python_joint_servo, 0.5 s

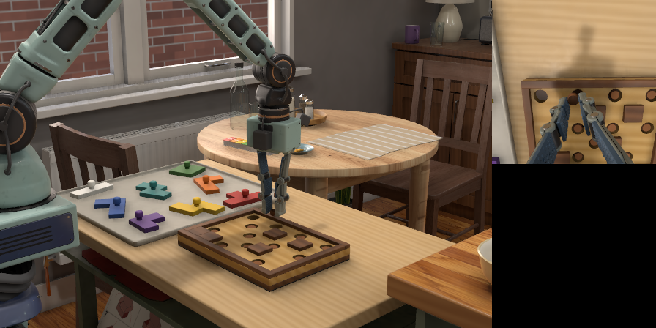R joints 25 36 9 100 -7 45 -27, 511 -158 73, 0 0 -100, 25 -97 0, 19. Torso joints 379. Base. Camera -434 -1195 578, 62 73 -29, 76 -65 -1
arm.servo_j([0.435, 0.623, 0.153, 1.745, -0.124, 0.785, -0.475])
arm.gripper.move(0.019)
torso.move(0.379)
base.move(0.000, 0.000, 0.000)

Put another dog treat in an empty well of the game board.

arm.servo_j([0.449, 0.630, 0.148, 1.751, -0.127, 0.771, -0.491])
arm.gripper.move(0.015)
